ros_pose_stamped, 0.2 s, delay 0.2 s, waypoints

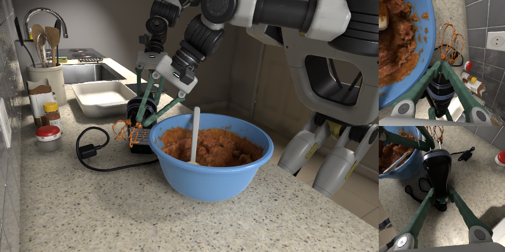R 734 -156 123, 35 54 -77, 84 -55 0, 29. L 808 -8 129, 55 -17 -82, 69 -45 56, 2. Camera 1019 547 381, -48 -77 -41, -86 51 5
right_pose: {position: {x: 0.7343, y: -0.1559, z: 0.1226}, orientation: {x: -0.827, y: -0.446, z: -0.300, w: 0.163}}
right_gripper: {position: 0.0289}
left_pose: {position: {x: 0.8075, y: -0.0076, z: 0.1287}, orientation: {x: 0.827, y: 0.474, z: 0.207, w: 0.222}}
left_gripper: {position: 0.0018}

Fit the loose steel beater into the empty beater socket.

right_pose: {position: {x: 0.7340, y: -0.1566, z: 0.1227}, orientation: {x: -0.827, y: -0.446, z: -0.301, w: 0.164}}
right_gripper: {position: 0.0000}
left_pose: {position: {x: 0.8060, y: -0.0103, z: 0.1294}, orientation: {x: 0.820, y: 0.472, z: 0.216, w: 0.241}}
left_gripper: {position: 0.0000}
